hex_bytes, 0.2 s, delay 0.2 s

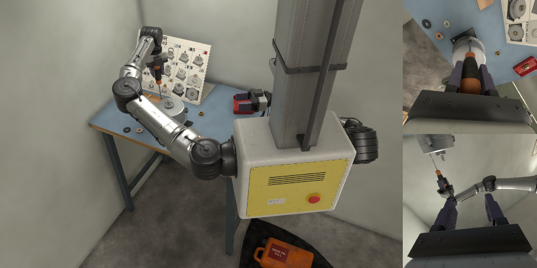R 122 914 1132, -99 0 -10, 10 0 -99, 56. L -229 855 1284, 0 100 0, 89 0 45, 29. Base. Camera 1922, -3 69 72, 100 4 0

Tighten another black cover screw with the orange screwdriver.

8008008008008008006847FB7FE8007FF803845BE2800800800
